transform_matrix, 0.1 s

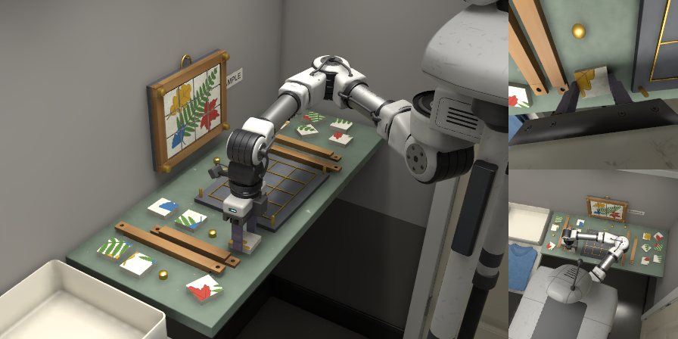R 550 220 25, 0 1 -100, 17 -99 -1, 53. Base. Camera -57 1033 827, 50 -69 -53, -81 -59 2
matrix: 0.986 0.166 0.001 0.550 0.166 -0.986 0.008 0.220 0.003 -0.008 -1.000 0.025; gripper: 0.053
base: 0.000 0.000 0.000

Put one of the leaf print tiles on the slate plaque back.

matrix: 0.995 0.104 -0.002 0.553 0.104 -0.995 0.005 0.216 -0.002 -0.006 -1.000 0.053; gripper: 0.043
